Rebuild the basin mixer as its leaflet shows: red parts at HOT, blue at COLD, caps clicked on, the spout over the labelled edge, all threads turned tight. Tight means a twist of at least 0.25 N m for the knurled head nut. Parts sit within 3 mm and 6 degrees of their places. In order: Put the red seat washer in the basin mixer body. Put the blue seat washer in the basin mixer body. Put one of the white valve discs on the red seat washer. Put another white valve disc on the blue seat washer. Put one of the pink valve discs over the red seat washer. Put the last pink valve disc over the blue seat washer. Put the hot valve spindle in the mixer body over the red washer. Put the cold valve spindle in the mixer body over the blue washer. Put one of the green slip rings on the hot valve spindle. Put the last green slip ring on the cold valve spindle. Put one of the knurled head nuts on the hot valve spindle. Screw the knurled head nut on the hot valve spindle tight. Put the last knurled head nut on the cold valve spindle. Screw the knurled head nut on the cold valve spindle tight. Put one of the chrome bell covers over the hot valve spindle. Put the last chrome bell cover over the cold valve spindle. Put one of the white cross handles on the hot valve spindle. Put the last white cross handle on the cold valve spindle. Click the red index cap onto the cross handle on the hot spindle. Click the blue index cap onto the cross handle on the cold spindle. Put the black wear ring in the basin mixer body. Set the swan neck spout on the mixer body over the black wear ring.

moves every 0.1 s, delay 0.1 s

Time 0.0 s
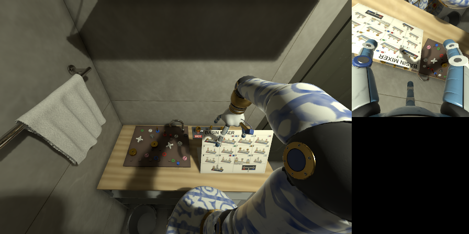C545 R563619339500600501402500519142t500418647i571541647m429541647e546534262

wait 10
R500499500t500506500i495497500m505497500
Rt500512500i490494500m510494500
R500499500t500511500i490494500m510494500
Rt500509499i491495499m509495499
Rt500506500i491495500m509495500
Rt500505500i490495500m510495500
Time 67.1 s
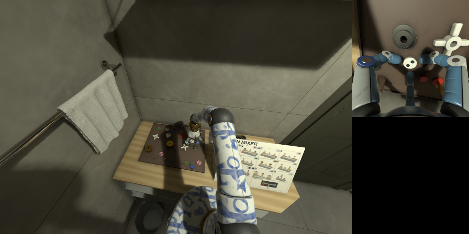C545 R536707387500600500407500536042t500471633i525515632m475514632e545587330

R500501500
R500501500
R500502500
R500502500
hold
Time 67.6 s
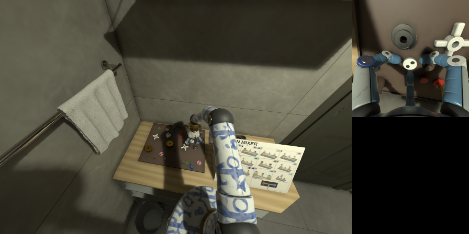C545 R536708387500600500407500536042t500471633i525515632m475514632e544587330

R500501500
R500502500
R500500500
hold
hold
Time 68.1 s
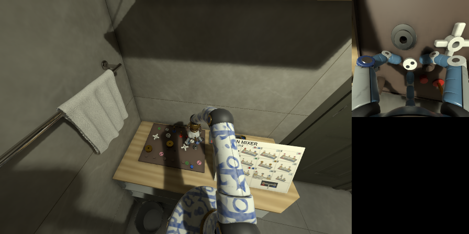C545 R536708387500600500407500536042t500471633i525515632m475514632e544587330

hold
hold
Rm500501501
Rt500503500i499499500m501500501
Rt500506500i496498500m504498500
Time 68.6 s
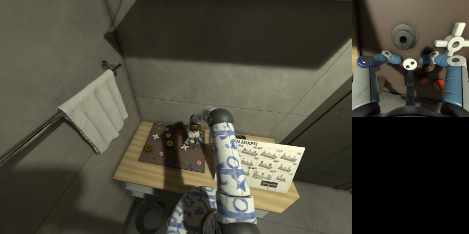C545 R536708387500600500407500536042t500472633i525515632m475514632e544587330

hold
Rt500504500i496498500m504498500
Ri496498500m504498500
Rt500502500i496498500m504498500
R500501500t500503500i496498500m504498500
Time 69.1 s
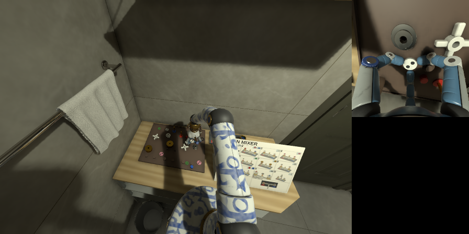C545 R536708387500600500407500536029t500478633i519511632m480511632e544587330

Rt500503500i496497500m504498500
Rt500499500i501500500m502499500
Rt500500499i498498499m502498499
Rt500502498i496498497m504498497
hold
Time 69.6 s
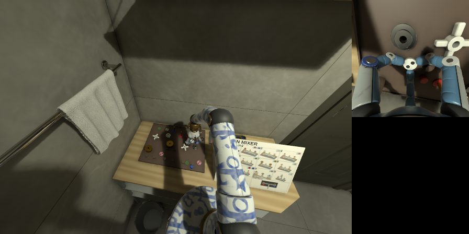C545 R536708387500600500407500536026t500478632i518510632m482510632e544587330

R501500499t500503499i495498498m504498498
hold
hold
R500498500
R500496500i496497498
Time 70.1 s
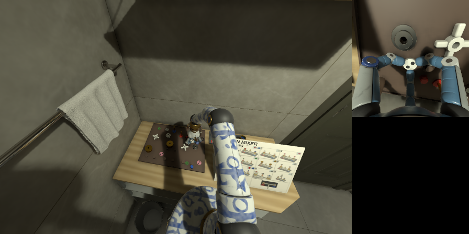C545 R536708387500600500407500536025t500479632i517510632m483510632e545587330

R500494500
R500494500
R500493500
R500493500
R500495500
